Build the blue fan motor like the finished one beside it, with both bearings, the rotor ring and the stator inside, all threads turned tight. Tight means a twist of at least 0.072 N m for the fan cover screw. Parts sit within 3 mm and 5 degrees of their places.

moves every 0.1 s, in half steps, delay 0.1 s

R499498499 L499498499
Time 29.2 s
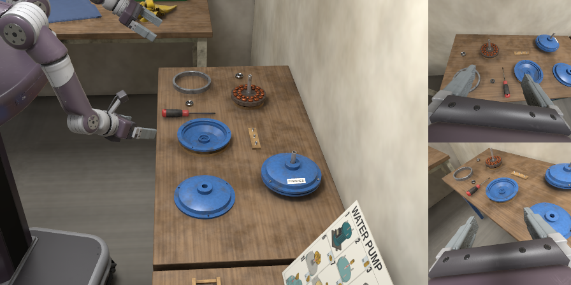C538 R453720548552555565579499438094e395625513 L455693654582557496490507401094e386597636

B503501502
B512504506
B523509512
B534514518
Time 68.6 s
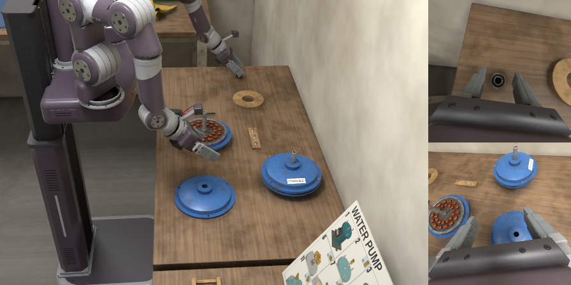C538 R503732540565570530542500409094e455624528 L536766714567575501501500400056e470663689

L497514500
hold
L499498499
L499498499500500500460
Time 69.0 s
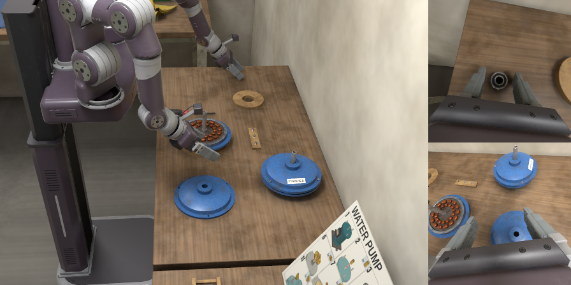C538 R503732540565570530542500409094e455624528 L536770714567574501501500400056e470667690

L499498499500500500460
L499498499500500500460
L499498499500500500490
L499498499500500500490
L499498499500500500490
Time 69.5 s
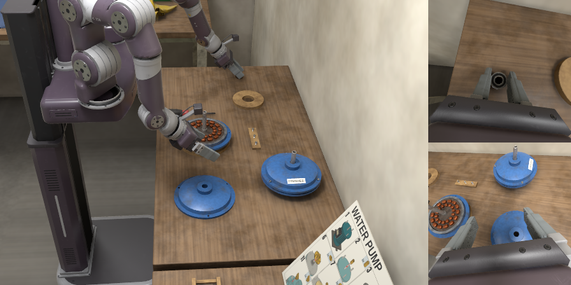C538 R503732540565570530542500409094e455624528 L536770714567574501501500400034e470667690

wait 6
L497498497
hold
hold
hold
L497476492
L494452480500504500500
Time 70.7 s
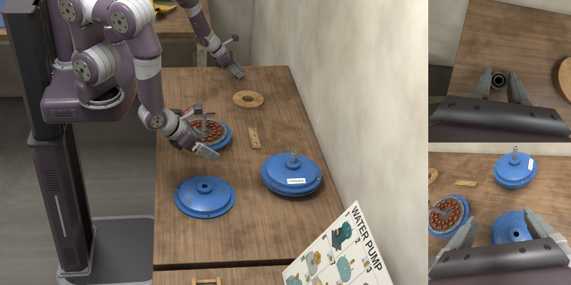C538 R503732540565570530542500409094e455624528 L535770714567574501501500400034e470667689

L486432459501514501500
L477426437502524504500
L474422423502528507500
L474420420502528507500
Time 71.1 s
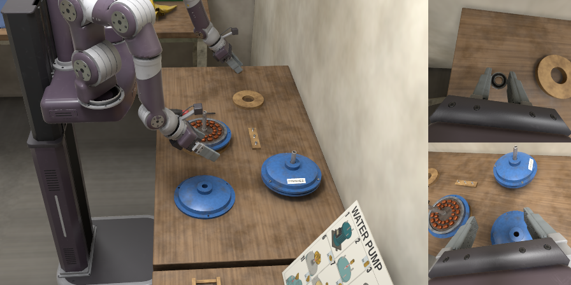C538 R503732540565570530542500409094e455624528 L534760708566575497495501400034e469654686

L474420420500528506500
L472422419499530504500
L469426413499530504500
L468434409499530504500
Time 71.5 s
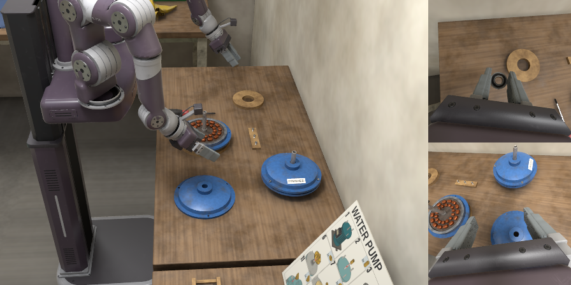C538 R503732540565570530542500409094e455624528 L528742690561578485473501404034e466635679

L465450401500530503500
L463466394499530501500
L462480389499530501500
L462490389497530503500
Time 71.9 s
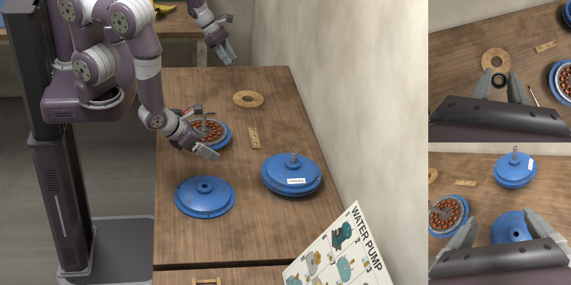C538 R503732540565570530542500409094e455624528 L521731670555579473454501411034e463623669

L462496389497530500500
L462498392497528500500
L460498391496528499500
L460498391496528499500
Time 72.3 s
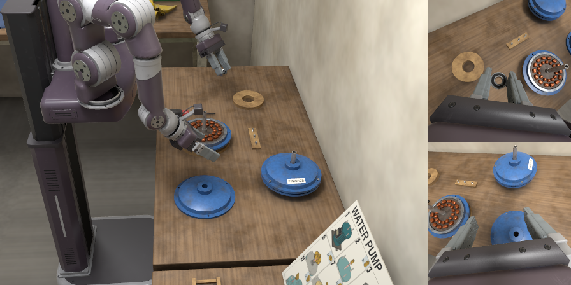C538 R503732540565570530542500409094e455624528 L514730647547580462437500422034e462620659

L460496391497528497500
L460496391496528496500
L460498391494528497500
L459498389494528497500
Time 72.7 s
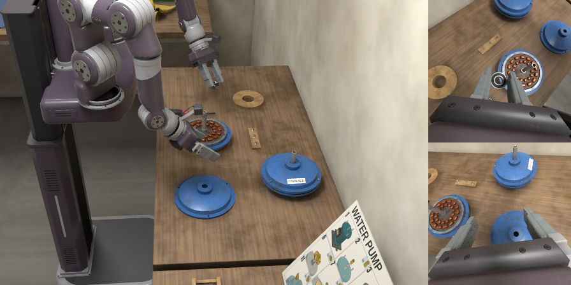C538 R503732540565570530542500409094e455624528 L507730624540578452423500436034e460620648

L459502392493528496500
L463510402493528496500
L476526438494520497500
L488536478497512497500
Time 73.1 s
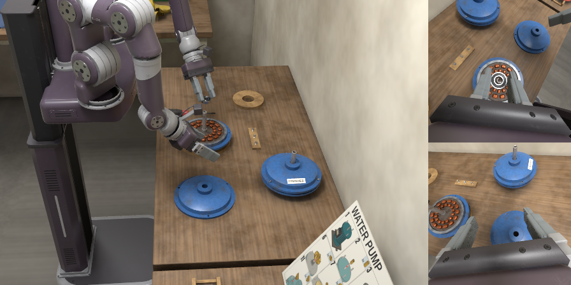C538 R503732540565570530542500409094e455624528 L500731604532576443413500450034e460622637

L497526497
hold
hold
hold
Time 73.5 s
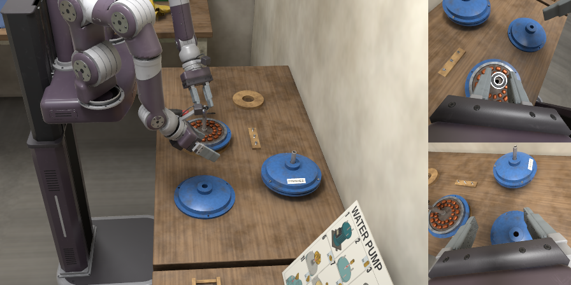C538 R503732540565570530542500409094e455624528 L498737599529574440410500457034e463627636

L500502503
L503508506
L503510506
L500510503
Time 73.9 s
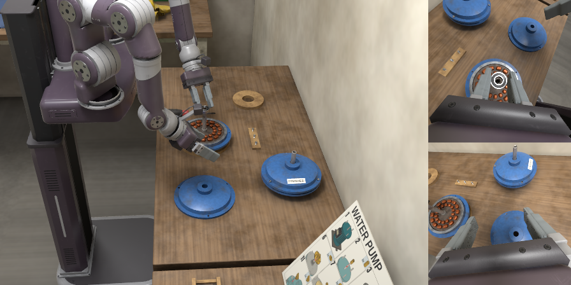C538 R503732540565570530542500409094e455624528 L499737599529574440410500457034e463628636

hold
hold
hold
L499500501
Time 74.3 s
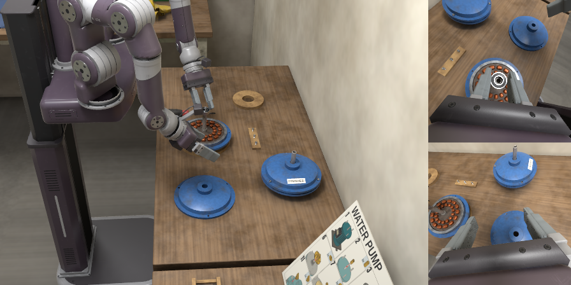C538 R503732540565570530542500409094e455624528 L499739599529574440410500457034e464629636

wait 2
L499508501
L499516501
L499522501
L499524501
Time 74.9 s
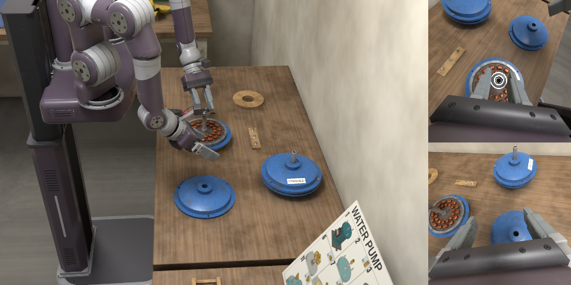C538 R503732540565569530542500409094e455624528 L499740599529574439410500457034e465630637

L497528503
L499532501
L499526501
hold
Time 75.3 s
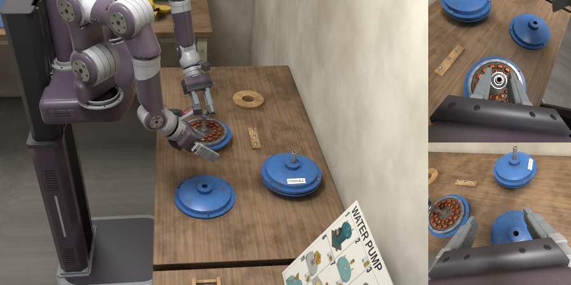C538 R503732540565569530542500409094e455624528 L499743599530573439410500457034e466633637

hold
L499522501
L499532501
L499536501
L499536501
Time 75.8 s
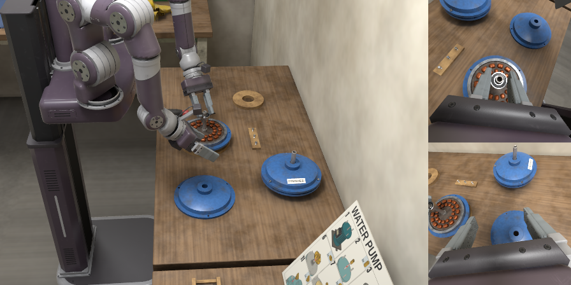C538 R503732540565569530542500409094e455624528 L499745599530573439410501457034e467635637

L499536501
L499536501
L499536501
L499536501
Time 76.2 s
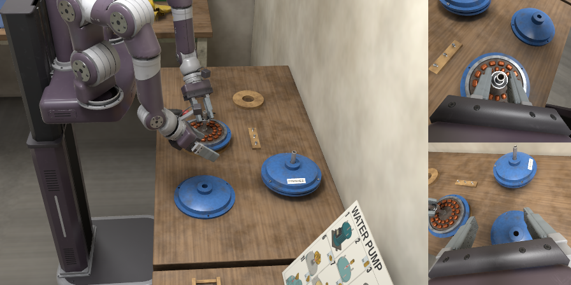C538 R503732540565569530542500409094e455624528 L499750599530573439410500457033e468640636

L499536501
L499536501
L499536501
L499534501
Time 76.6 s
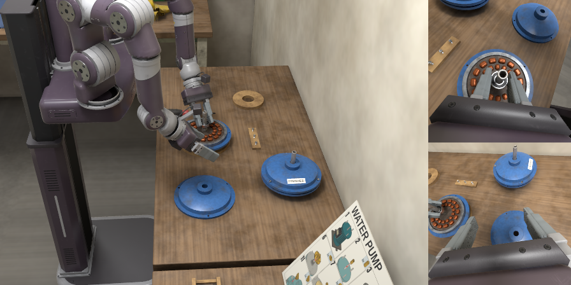C538 R503732540565569530542500409094e455624528 L499754599530573439410500457033e470644636

L499526501
L499518501
hold
hold
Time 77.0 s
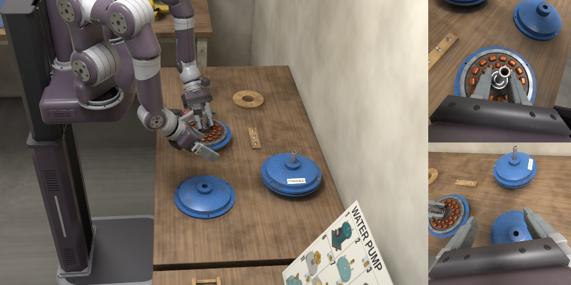C538 R503732540565569530542500409094e455624528 L499757599530574439410500457033e471647636

L499506501
L499500501501500501510
L499498501501500501509
hold
hold
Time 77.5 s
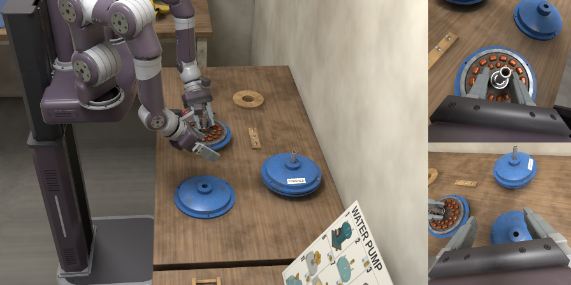C538 R503732540565570530542500409094e455624528 L499757599529574439410500457042e470646636

hold
L497490500
L499480501
L499476501
